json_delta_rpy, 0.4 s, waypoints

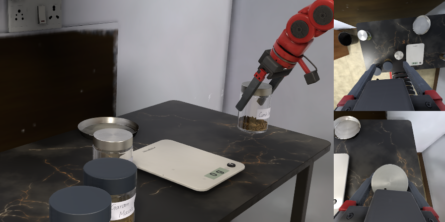R 587 -331 843, 49 -6 -87, -13 -99 0, 75. L 696 171 1147, 0 0 -100, 0 -100 0, 80. Camera 38 737 1180, 57 -76 -30, -79 -61 6

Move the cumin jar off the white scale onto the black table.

{"right": {"position": {"x": -1.5, "y": -5.8, "z": -12.0}, "rotation": {"roll": -0.2, "pitch": 0.0, "yaw": -0.1}, "grip": 0.70}, "left": {"position": {"x": -0.1, "y": 0.3, "z": 0.0}}}
